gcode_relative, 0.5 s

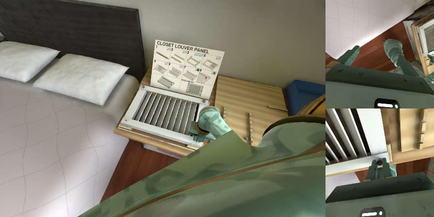R 233 -306 865, 0 0 -100, -71 -70 0, 16. L 392 413 1369, 0 0 -100, 0 -100 0, 110. Base. Head -28 56. Camera 88 -33 1516, 49 -26 -83, -47 -88 0

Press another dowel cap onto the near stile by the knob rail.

T1 G91 G1 X-1.0 Y-0.4 Z-12.6 A0.2 B0.5 C0.0 S0.0
